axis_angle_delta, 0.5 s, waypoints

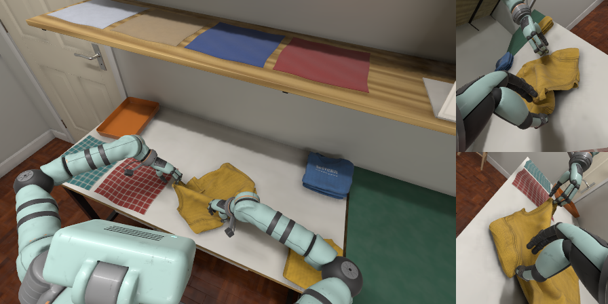R 486 1 858, 1 3 -100, 31 95 3, 34, tips 13 16 104, 18 62 105, 3 62 105. L 533 220 891, 3 -14 -99, -26 96 -14, 33, tips 13 -16 105, 18 -62 106, 3 -62 106. Base. Camera 118 -149 1641, 64 22 -74, 38 -92 5

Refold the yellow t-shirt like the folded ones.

right position: -0.7 3.3 -3.1; rotation: 0.43 -0.86 -0.26 0.1; gripper: 3.4; thumb: 0.0 -0.1 0.0; index: 0.0 0.1 0.0; middle: 0.0 0.0 0.0
left position: 0.0 0.0 0.0; gripper: 3.3; thumb: 0.0 0.1 0.0; index: 0.0 0.0 0.0; middle: 0.0 0.0 0.0
base: 0.0 0.0 0.0
